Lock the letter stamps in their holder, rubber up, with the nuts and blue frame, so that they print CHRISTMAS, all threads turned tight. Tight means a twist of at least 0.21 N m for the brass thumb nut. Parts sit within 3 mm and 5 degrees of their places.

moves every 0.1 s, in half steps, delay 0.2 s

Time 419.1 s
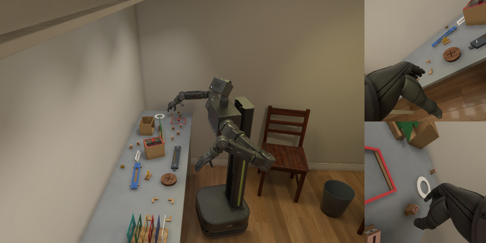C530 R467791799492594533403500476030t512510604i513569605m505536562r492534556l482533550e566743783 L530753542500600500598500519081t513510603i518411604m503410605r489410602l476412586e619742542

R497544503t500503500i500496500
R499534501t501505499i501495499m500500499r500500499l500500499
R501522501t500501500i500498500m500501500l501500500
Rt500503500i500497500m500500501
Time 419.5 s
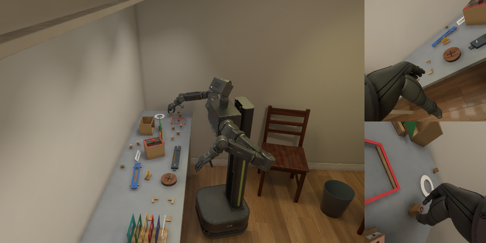C530 R467797800492594533403500476014t512521605i513558605m505536562r492534556l482533550e565743783 L530753542500600500598500519081t513510603i518411604m503410605r489410602l476412586e619742542

Rt500503501i499498501m500500501
Rt500506499i500495499m500500499l500500499
Rt500501500i500499500m500500499l499500500
Rt500504499i500496499
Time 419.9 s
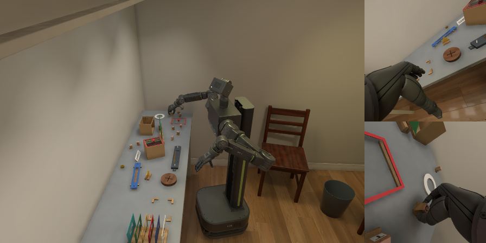C530 R467800800492594533403500476011t513523604i513556605m505537563r492534555l483533550e564742783 L530753542500600500598500519081t513510603i518411604m503410605r489410602l476412586e619742542

Rt501509498i501492498m500500498r500500498l500500498
R501494499i501491498m500500497
R501484499r500500497l501501498
R501470499t500506498i501494498m500500497l501501498e504506498
